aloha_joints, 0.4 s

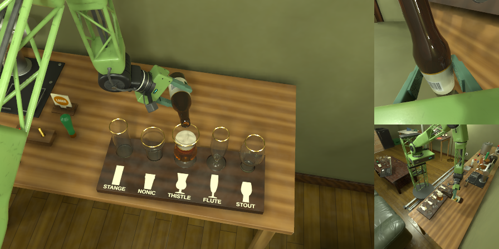R joints -12 57 115 71 -47 69, 868 8 150, 47 -60 -64, -54 38 -75, 60. Torso joints 816. Camera 246 -319 1049, 50 25 -83, 46 -89 1
[-0.218, 0.991, 2.015, 1.238, -0.822, 1.211, 0.58, 0.816]

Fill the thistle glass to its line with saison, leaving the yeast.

[-0.218, 0.990, 2.017, 1.235, -0.825, 1.216, 0.47, 0.816]
